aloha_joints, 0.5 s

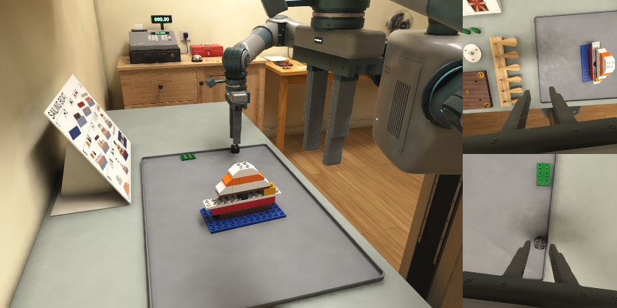R joints 103 52 -107 121 -88 80 54, 513 -264 859, 1 0 -100, 24 -97 0, 43. L joints 132 69 -96 130 124 -105 87, 373 349 1093, 0 0 -100, 37 -93 0, 43. Torso joints 607. Camera 487 804 1295, 3 -91 -42, -100 -4 0
[2.311, 1.200, -1.670, 2.266, 2.163, -1.840, 1.510, 0.33, 1.792, 0.912, -1.871, 2.118, -1.529, 1.391, 0.945, 0.33, 0.607]

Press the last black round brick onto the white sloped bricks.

[2.311, 1.200, -1.670, 2.266, 2.163, -1.840, 1.510, 0.33, 1.738, 0.908, -1.888, 2.114, -1.586, 1.356, 0.953, 0.33, 0.607]
